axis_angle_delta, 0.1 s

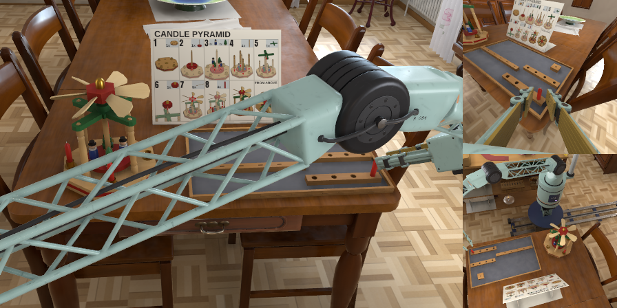R 579 -893 860, 66 39 -64, 51 -86 0, 37. Base. Camera -358 -345 1544, 82 -11 -57, -11 -99 4

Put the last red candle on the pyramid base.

position: 0.4 0.1 -0.3; rotation: -0.91 0.14 -0.40 0.1
